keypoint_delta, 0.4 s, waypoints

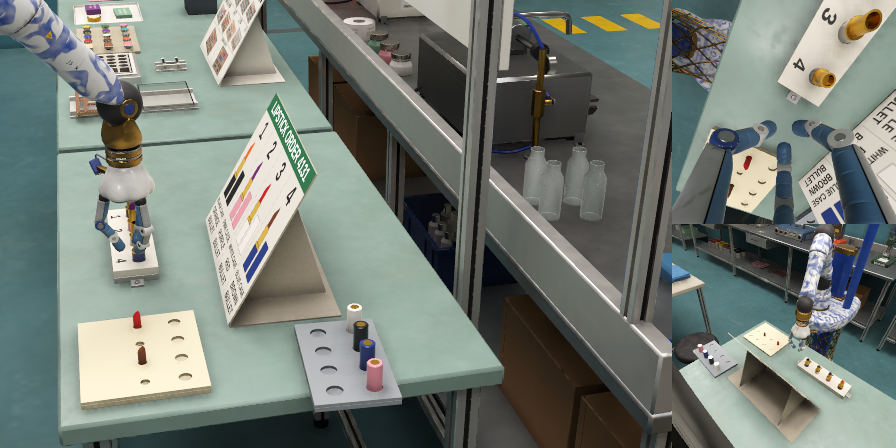R -349 784 1582, 0 100 1, 97 0 26, 22, tips 0 -19 147, 17 10 147, -16 10 147. Base. Camera 883, 0 43 90, 100 0 0

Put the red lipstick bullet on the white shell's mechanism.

R526529362495499499504499500i500500500m500500500 B500500500
